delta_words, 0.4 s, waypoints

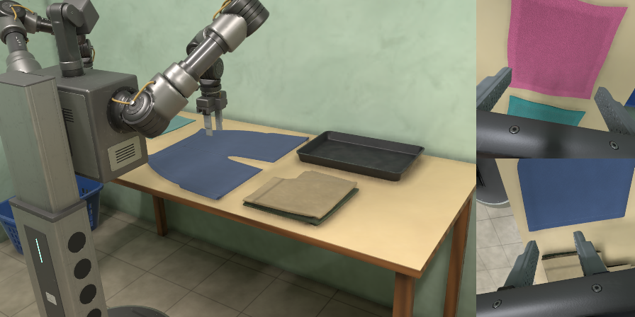R -115 583 1614, 0 100 0, 53 0 85, 47. L -639 575 2035, 0 100 0, -81 0 59, 110. Base. Camera 797, -2 39 92, 100 6 0

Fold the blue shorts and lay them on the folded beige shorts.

R right 7 down 2 near 7 cw 4 close 3 L right 0 B500500500
